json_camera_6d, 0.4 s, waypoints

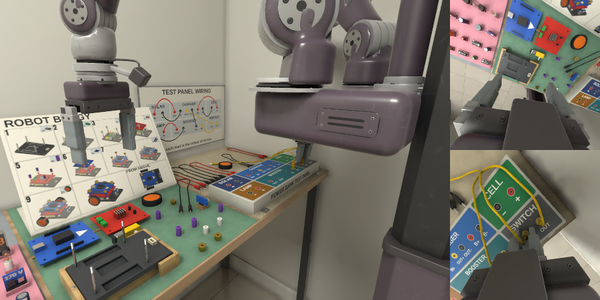R 308 32 972, -6 88 47, 97 -6 24, 19. L -222 -1 454, -1 96 27, 47 -24 85, 94. Base. Camera 358, 1 -96 -27
{"right": {"position": [0.308, 0.032, 0.972], "rotation": [-0.241, -0.469, 0.850, 0.968, -0.058, 0.242], "gripper": 0.019}, "left": {"position": [-0.222, -0.001, 0.454], "rotation": [-0.883, -0.140, 0.448, 0.469, -0.237, 0.851], "gripper": 0.094}, "base": [0.000, 0.000, 0.000]}

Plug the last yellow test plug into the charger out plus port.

{"right": {"position": [0.306, 0.009, 0.967], "rotation": [-0.241, -0.469, 0.850, 0.968, -0.059, 0.242], "gripper": 0.019}, "left": {"position": [-0.222, -0.001, 0.455], "rotation": [-0.883, -0.139, 0.448, 0.469, -0.238, 0.851], "gripper": 0.094}, "base": [0.000, 0.000, 0.000]}
